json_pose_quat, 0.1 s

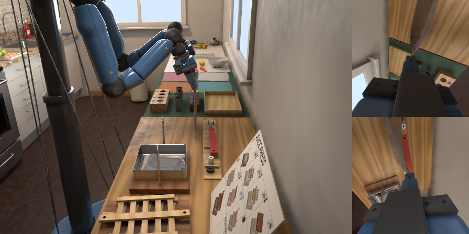R 484 -121 289, 37 -6 -93, 91 -16 37, 2. L 528 131 289, 37 -6 -93, -91 16 -38, 2. Base. Camera 232 -1426 709, 12 91 -40, 99 -14 -3
{"right": {"position": [0.484, -0.121, 0.289], "rotation": [0.145, 0.751, 0.632, 0.123], "gripper": 0.002}, "left": {"position": [0.528, 0.131, 0.289], "rotation": [0.125, -0.632, 0.750, -0.148], "gripper": 0.002}, "base": [0.000, 0.000, 0.000]}

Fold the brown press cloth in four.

{"right": {"position": [0.484, -0.122, 0.286], "rotation": [0.146, 0.751, 0.633, 0.123], "gripper": 0.000}, "left": {"position": [0.527, 0.131, 0.286], "rotation": [0.122, -0.631, 0.752, -0.146], "gripper": 0.000}}
